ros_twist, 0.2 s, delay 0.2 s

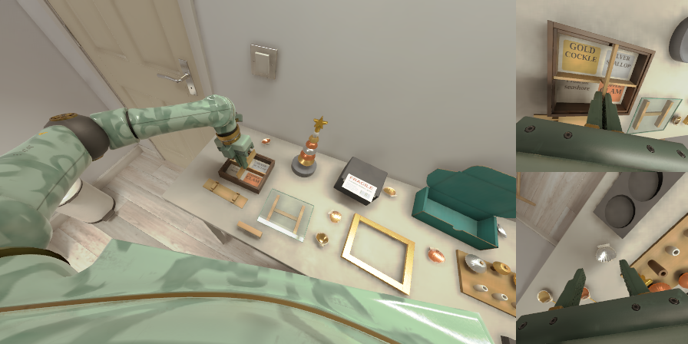R 60 -776 63, -1 -1 -100, 80 60 -1, 57. L 457 123 63, -9 -27 -96, -28 -92 28, 3. Base. Camera 121 12 552, 54 10 -84, 18 -98 0

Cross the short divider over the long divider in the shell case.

right_twist: {linear: {x: 0.000, y: 0.000, z: 0.000}, angular: {x: 0.00, y: 0.00, z: 0.00}}
right_gripper: {position: 0.057}
left_twist: {linear: {x: 0.001, y: 0.005, z: -0.021}, angular: {x: 0.00, y: 0.00, z: 0.00}}
left_gripper: {position: 0.000}
cmd_vel: {linear: {x: 0.000, y: 0.000}, angular: {z: 0.00}}
